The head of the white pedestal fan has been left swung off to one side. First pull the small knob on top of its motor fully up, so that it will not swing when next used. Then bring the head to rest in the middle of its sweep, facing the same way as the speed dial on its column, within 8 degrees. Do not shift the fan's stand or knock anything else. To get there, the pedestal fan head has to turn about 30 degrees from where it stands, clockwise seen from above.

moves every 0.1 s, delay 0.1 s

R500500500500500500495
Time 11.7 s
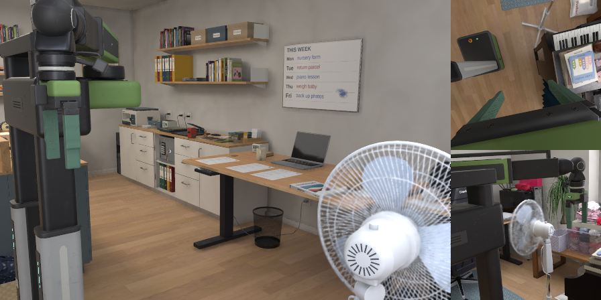C509 R424536441500600500562500422110e420469466

R508500501500501499500
R520500501500502496495
R538499502501504493500
R554498502502505490495
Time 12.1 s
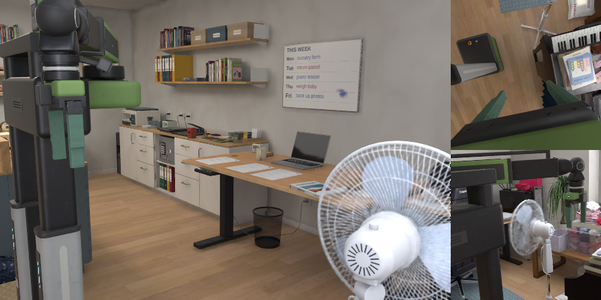C509 R428536441503600500561498421100e421469466

R565497502503506488500
R570496503503507487495
R571495503503508487500
R571493503503508487495
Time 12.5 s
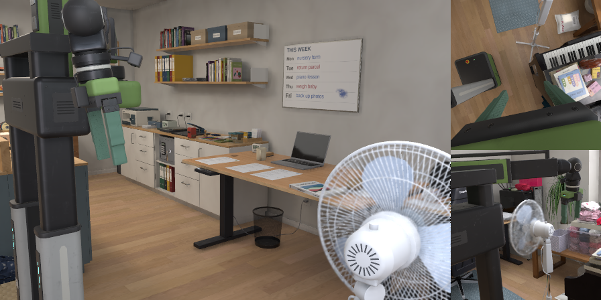C509 R450535442516599503554493416090e432469465

R571492503503507486500
R570490503503507486494
R570489503504507486500
R570488503504507486495
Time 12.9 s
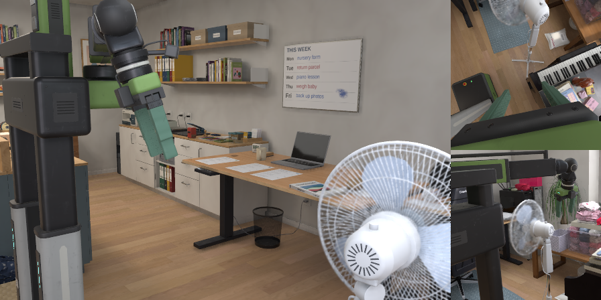C509 R475533444532595504545489411079e444469465

R570487503505506487500
R570486503505506487495
R570485502505506487500
R569483503505507486495
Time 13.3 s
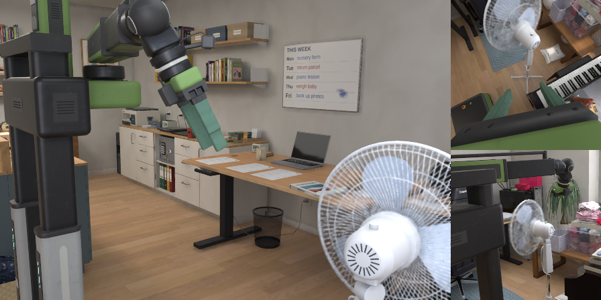C509 R500529445546589507536489407069e457469463

R569482503505506486500
R568481503506506487495
R569481502506506487500
R568480502506506487495
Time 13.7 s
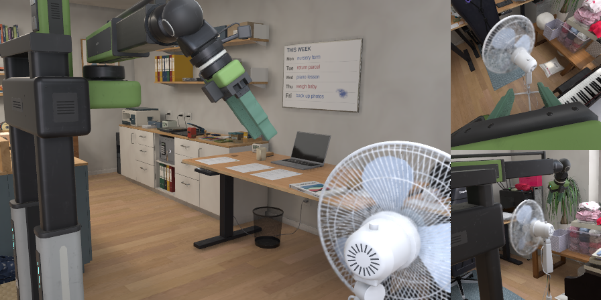C509 R524523446559580509527490404059e471469463

R568479503506506487500
R568478503506505487495
R568477502506505487500
R567476502506505487495
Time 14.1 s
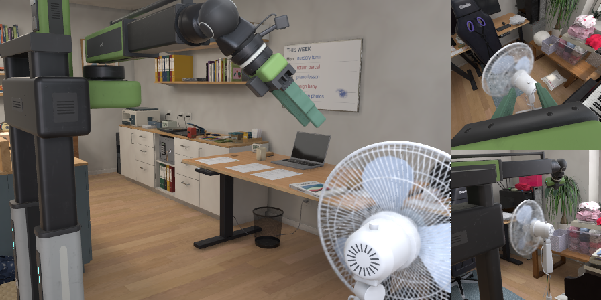C509 R548516447571570510520494402049e486469462

R559478502506504489500
R548482502505503491500
R531487501503502494500
R516492501
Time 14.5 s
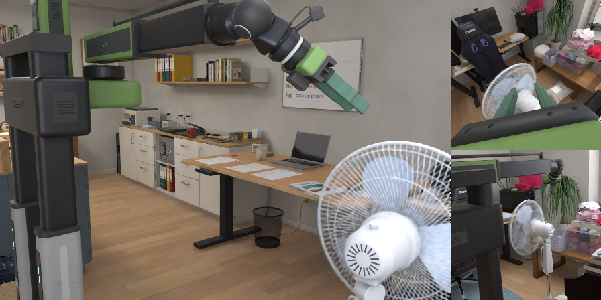C509 R568509448579560512515499401044e499469461

R506496500501501498500
R501498500
hold
hold
R500501500
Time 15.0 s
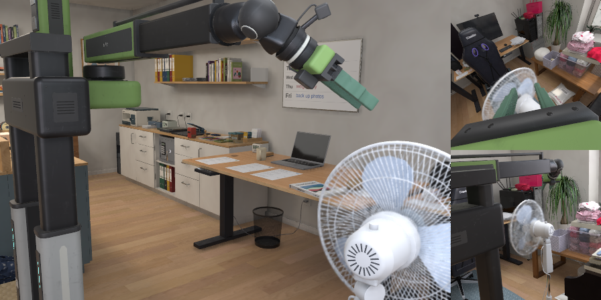C509 R570508448581558512514500401044e502469461

R500505500e500505500
R500511500e500511500
R500518500e500518500
R500524500e500523500
R500529500e501526500
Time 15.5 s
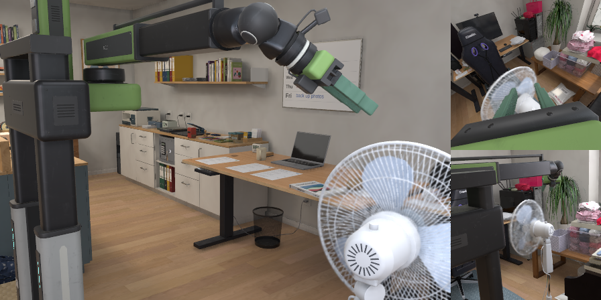C509 R570511448581558512514500401044e502472461

R500534500e503527500
R500533500e503527500
R500532500e502527500
R500530500e501527500
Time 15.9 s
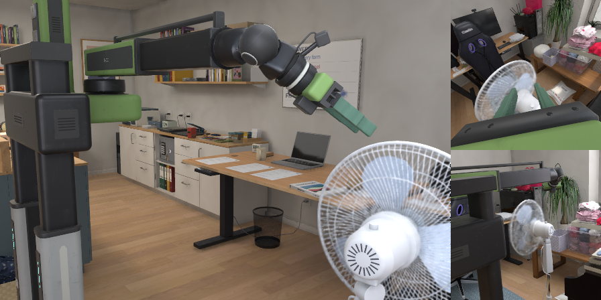C509 R570522448580559511514500401044e502482461

R500529500500500498500e501527500
R501531500e501527501
R501531500e501527500
R500530501e501527500
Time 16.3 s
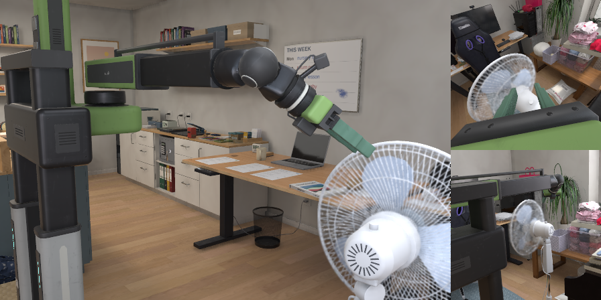C509 R570532448580559511514500401044e502492461

R500529501e500527500
R500530500e500527500
R500531500e501527500
R500531500e501527500
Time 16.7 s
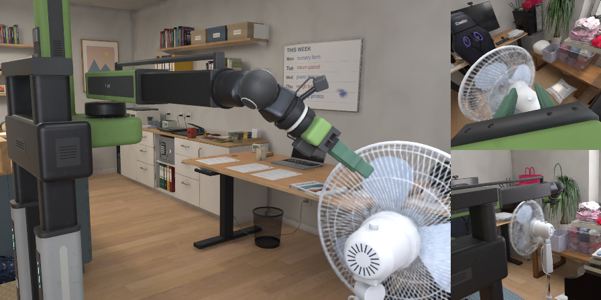C509 R570542448580559511514500401044e502502461

R500530500e500527500
R500529500e500527500
R500530500e500527500
R500529500e500527500
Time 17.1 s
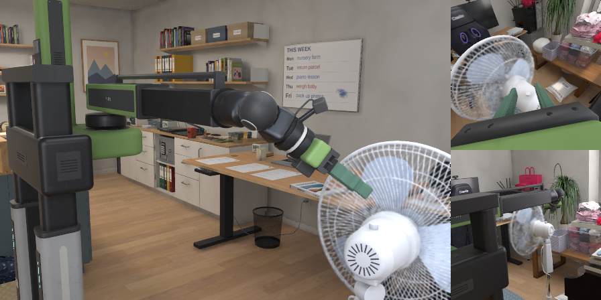C509 R570552448580559511514500401044e502512461

R500525500e499527500
R500519500e498523500
R500513500e498515500
hold
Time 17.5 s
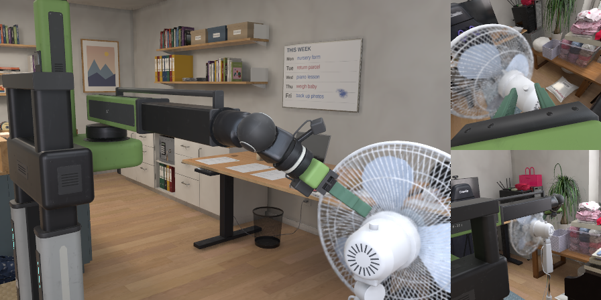C509 R570561448581558511514500401044e502522461

hold
hold
hold
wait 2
R509504502500500502500
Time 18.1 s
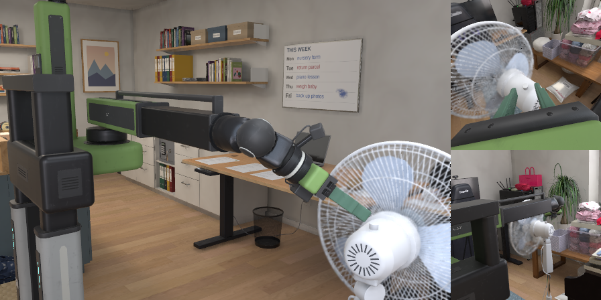C509 R570562448581558511514500401044e502523461

R516508504499500504500
R521510505499500506500
R519510504499500506500
R515509504499500505500
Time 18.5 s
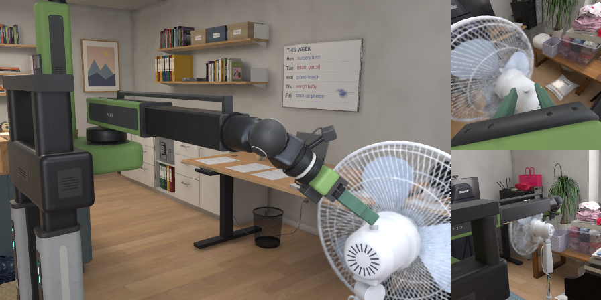C509 R575565449578562511514500401044e507523462

R512509503499500505500
R509508502500500504500
R506506501500500504500
R503504501
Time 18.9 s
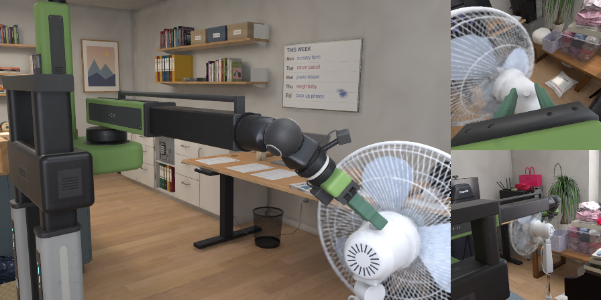C509 R579568450574566511514500401044e514523463

hold
hold
R500500500500500500460
R500500500500500500460
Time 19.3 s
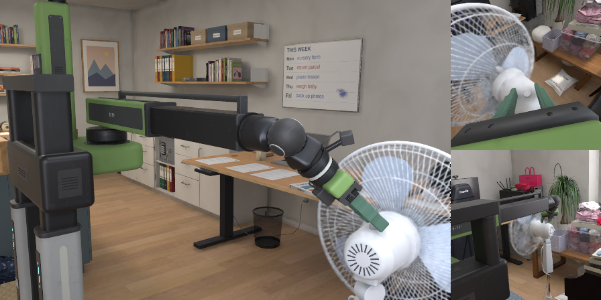C509 R580569451573567511514500401044e515523463

R500500500500500500460
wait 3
R500499501
R500497501500500498500
R500494501500500497500
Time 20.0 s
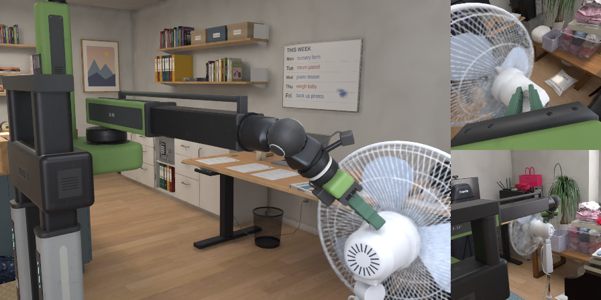C509 R580569450573567510514500401016e515523463

R500491501501500496500
R500491501501500495500
R500493501
hold
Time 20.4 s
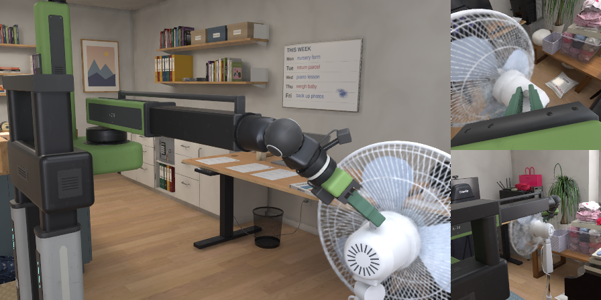C509 R580567450576564511514500401016e514523463

hold
R500497501500500499540
R499497501500500499540
R499498501499499499540
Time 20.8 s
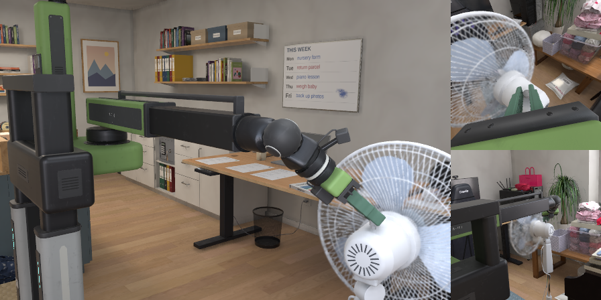C509 R580566450576564511514500401016e513524463

R499501501499499500540
R499505502498498502540
R496507505496496504540
R493511506491493505536
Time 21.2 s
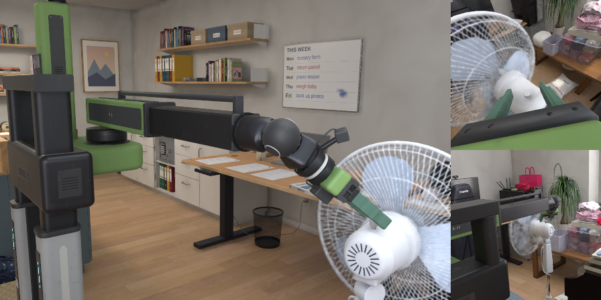C509 R580566451576564511515499401074e513523463

R491513506487490506500
R491513504484487506500
R492511502484486505500
R494509500484486504500
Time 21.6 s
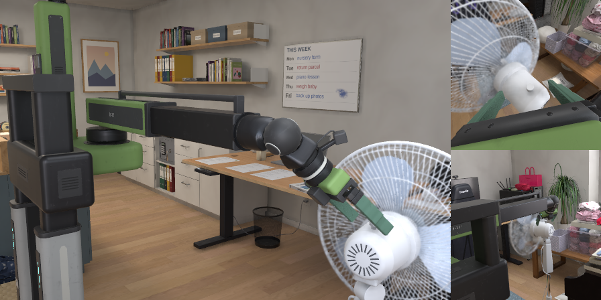C509 R577570453571570510526487404110e514523466

R496509498484486504500
R498509498484486505500
R500511497485485506500
R502512497485485507500
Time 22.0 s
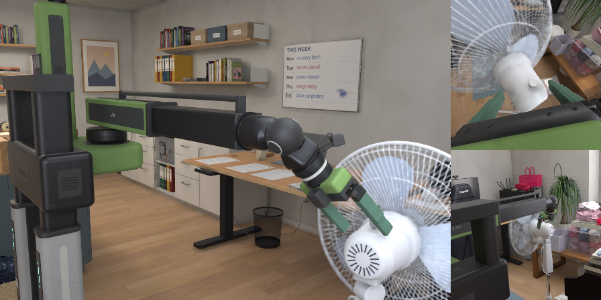C509 R575574452566575507543470415110e515523467

R504514497486486508500
R505513499488488509500
R505513500491490509500
R504510500493493508500
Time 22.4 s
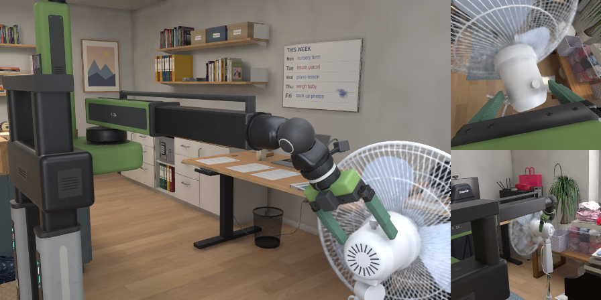C509 R576578451558581505560461430110e521523467

R504508500495495506500
R503505500497497504500
hold
hold
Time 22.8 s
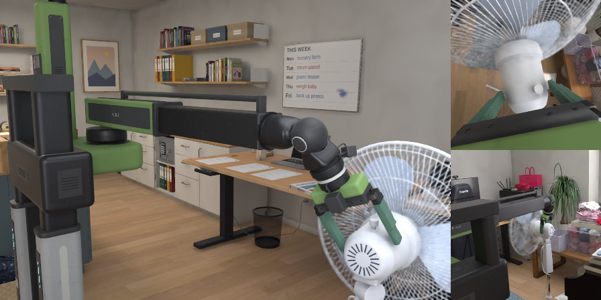C509 R577581451551586503568462438110e527523468

hold
R500499501500500500476
hold
hold
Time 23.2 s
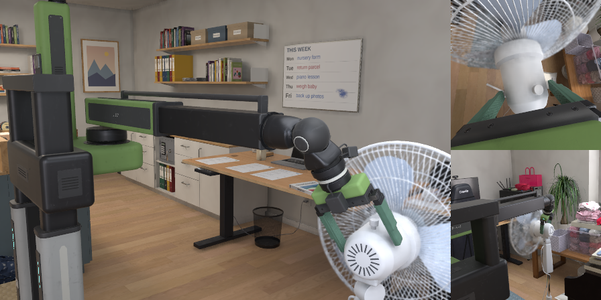C509 R577581451550586503569462438103e527523468

hold
R500500500500501500500
R500500500500503500500
R500500500500507500500
R501500500500511500500
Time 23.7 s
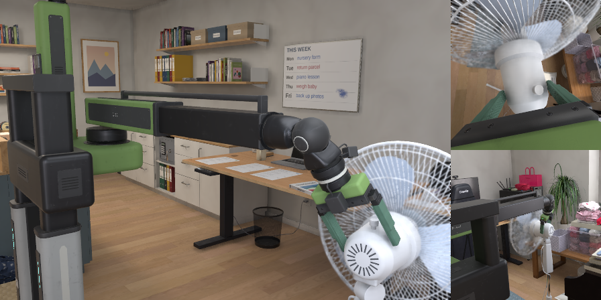C509 R578581451550586502568462437102e527523468

R501500500500515500500
R501500500500517500500
R501500500500517500500
R501500500500517500500
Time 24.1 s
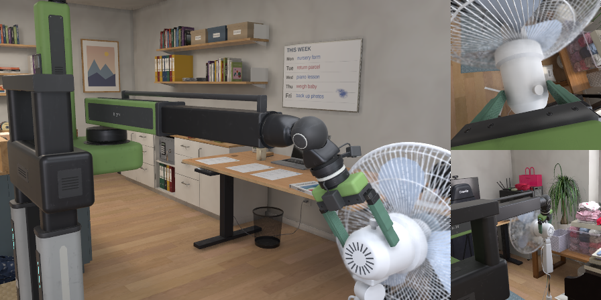C509 R578581452550586492555462425102e527523474

R501500500500516500500
R501500500500516500500
R501500500500516500500
R501500500500514500500
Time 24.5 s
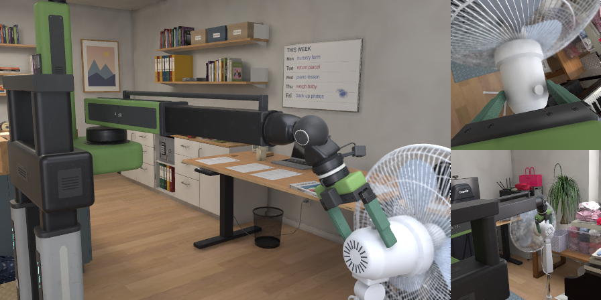C509 R578581452547586482538462416102e529523480

R500500500500510500500
R500500501500505499500
hold
hold
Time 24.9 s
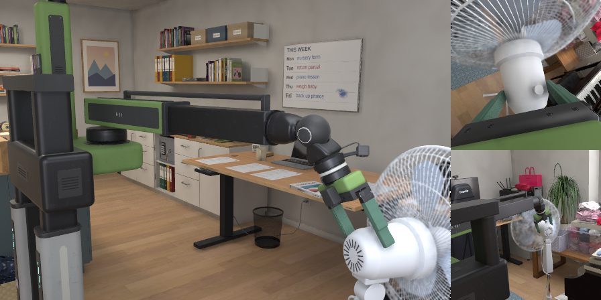C509 R578581451545586476527462412102e530523484

hold
R500500501500501500510
hold
hold
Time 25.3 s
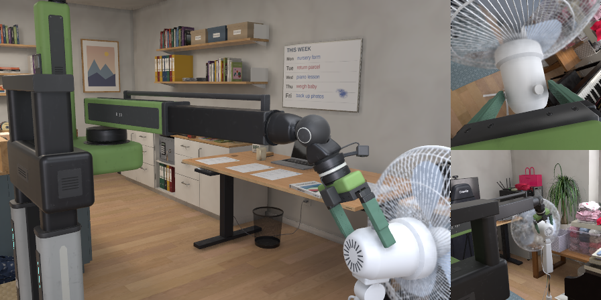C509 R578581452544586476527462411110e530523485

hold
R498498500499499499500
R495496501498498498500
R490493502496498496500
R484489504495497494500
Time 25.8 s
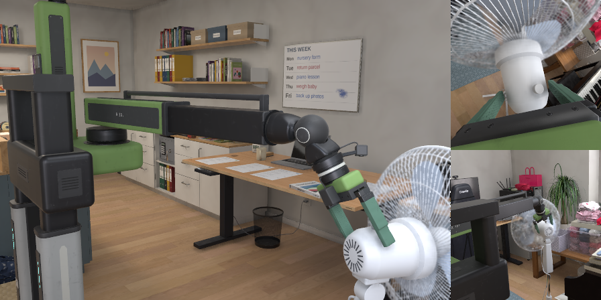C509 R578581452545586476527461412110e529523485

R478485507493496491500
R471480511491496489500
R468477515489495489500
R466476518489495489500
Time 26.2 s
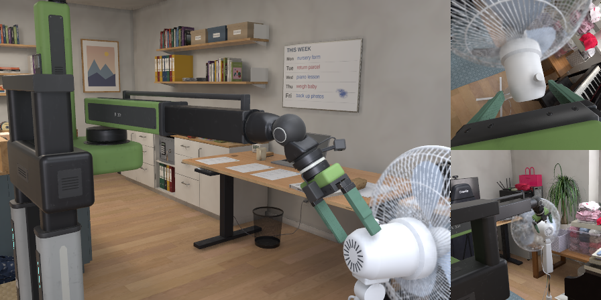C509 R570576454555579471526452417110e516523491

R466477519489495490500
R467476520490496490500
R470478519490496491500
R476481515492497493500
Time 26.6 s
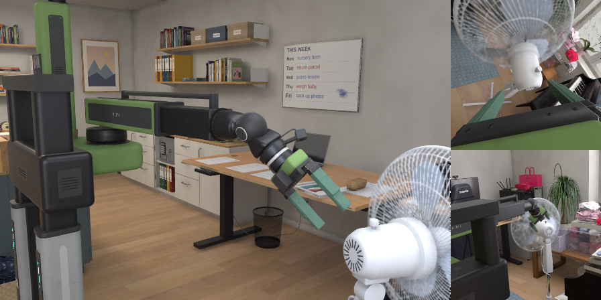C509 R558568460566567465523438426110e497523502

R484487510494498495500
R493493505
hold
hold
